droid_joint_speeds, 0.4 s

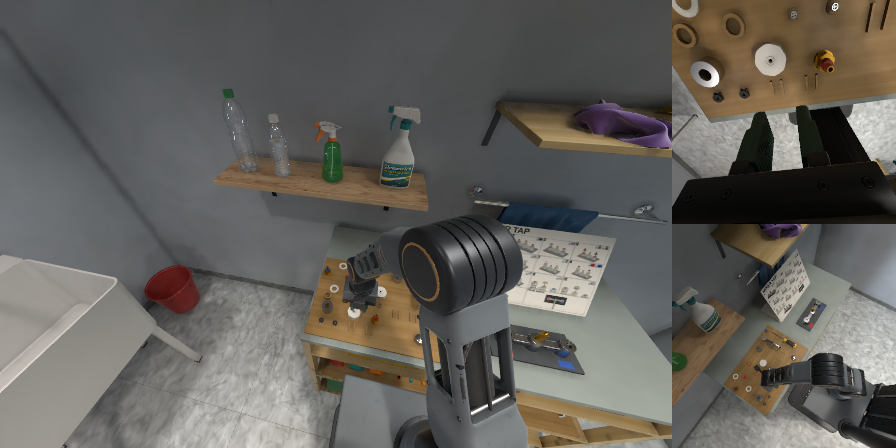R joints -31 26 123 0 31 29, 380 188 142, -1 -1 -100, 3 -100 1, 27. Torso joints 554. Base. Camera 21 184 808, 72 16 -68, 21 -98 0

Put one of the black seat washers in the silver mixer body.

[-0.35, 0.51, -0.25, 0.00, -0.25, 0.34, 0.71, 0.000, 0.000, 0.000, 0.000]
